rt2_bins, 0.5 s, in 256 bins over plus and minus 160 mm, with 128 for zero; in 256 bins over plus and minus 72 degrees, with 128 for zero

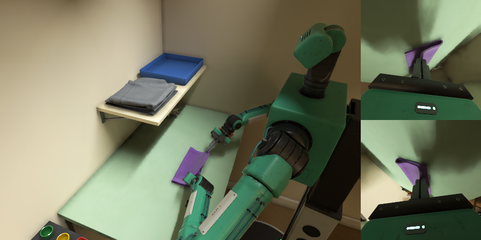R 448 -129 56, 39 61 -69, -81 -14 -58, 2. L 424 133 49, 55 -52 -65, 81 14 57, 3. Base. Camera 63 836 953, 43 -71 -56, -85 -53 2

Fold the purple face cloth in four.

0 131 129 133 128 128 128 253 131 128 131 127 128 127 255 128 128 128
